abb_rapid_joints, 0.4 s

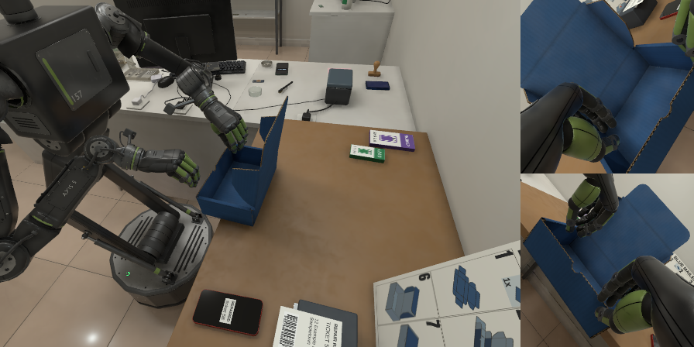R joints 7 36 -47 141 -13 -70 39, 378 -89 94, 44 4 -90, 83 36 42, 6, tips 15 36 125, 21 57 126, 4 57 126, -12 58 122, -28 60 109. L joints 36 30 -52 123 20 -76 32, 457 48 105, 24 -2 -97, -83 51 -21, 9, tips 15 -34 125, 21 -58 126, 4 -59 126, -13 -58 122, -28 -61 109. Torso joints 425. Base. Camera 708 -509 609, -20 67 -72, 97 24 -6
T_ROB_R: MoveAbsJ [7.3,35.9,-47.2,141.4,-13.1,-70.4,38.9], vmax, fine, tool0;
T_ROB_R: g_MoveTo 5.6;
T_ROB_R: Set_thumb [15.0,36.4,124.6];
T_ROB_R: Set_index [20.7,56.8,125.6];
T_ROB_R: Set_middle [4.1,57.3,125.5];
T_ROB_R: Set_ring [-12.5,57.8,121.7];
T_ROB_R: Set_little [-27.8,59.6,109.3];
T_ROB_L: MoveAbsJ [36.4,30.5,-52.2,123.3,19.5,-76.4,32.2], vmax, fine, tool0;
T_ROB_L: g_MoveTo 9.1;
T_ROB_L: Set_thumb [15.2,-34.4,124.5];
T_ROB_L: Set_index [20.7,-57.8,125.5];
T_ROB_L: Set_middle [4.1,-59.2,125.7];
T_ROB_L: Set_ring [-13.0,-58.1,122.1];
T_ROB_L: Set_little [-27.7,-60.8,109.4];
Set_torso [424.8];
Set_base [0.0,0.0,0.0];

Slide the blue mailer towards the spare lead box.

T_ROB_R: MoveAbsJ [3.6,35.4,-52.3,136.8,-24.1,-64.8,37.1], vmax, fine, tool0;
T_ROB_R: Set_thumb [15.6,36.8,124.5];
T_ROB_R: Set_index [20.7,57.4,125.7];
T_ROB_R: Set_middle [4.1,57.2,125.5];
T_ROB_R: Set_ring [-12.5,57.7,121.7];
T_ROB_L: MoveAbsJ [17.5,38.2,-58.6,137.0,-11.5,-66.3,37.6], vmax, fine, tool0;
T_ROB_L: g_MoveTo 4.2;
T_ROB_L: Set_thumb [14.7,-36.0,124.6];
T_ROB_L: Set_index [20.7,-56.6,125.0];
T_ROB_L: Set_middle [3.1,-58.4,125.3];
T_ROB_L: Set_ring [-13.0,-57.2,122.1];
T_ROB_L: Set_little [-27.6,-59.4,109.4];
Set_base [0.0,0.1,0.0];
